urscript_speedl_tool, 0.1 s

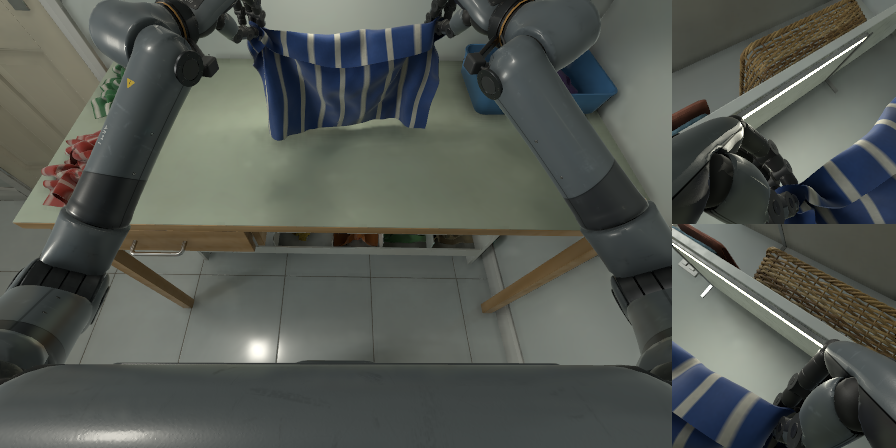R 175 291 577, -28 74 61, -31 -67 67, 0, tips 13 42 122, 24 50 125, 6 57 123, -13 50 121. L -148 299 577, 33 75 58, -37 67 -65, 0, tips 17 -41 122, 25 -59 124, 6 -56 127, -13 -51 121. Base. Head 0 60. Camera 1370, 0 87 50, 100 0 0

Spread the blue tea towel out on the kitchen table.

speedl(in_tool([0.000, 0.000, 0.000, 0.00, 0.00, 0.00]), a=5) # right
rq_move(255) # right
set_thumb([0.000, 0.000, 0.000]) # right
set_index([0.000, 0.000, 0.000]) # right
set_middle([0.000, 0.000, 0.000]) # right
set_ring([0.000, 0.000, 0.000]) # right
speedl(in_tool([0.000, 0.000, 0.000, 0.00, 0.00, 0.00]), a=5) # left
rq_move(255) # left
set_thumb([0.000, 0.000, 0.000]) # left
set_index([0.000, 0.000, 0.000]) # left
set_middle([0.000, 0.000, 0.000]) # left
set_ring([0.000, 0.000, 0.000]) # left
set_base([0.003, 0.000, 0.00])
set_head([0.00, 0.00])
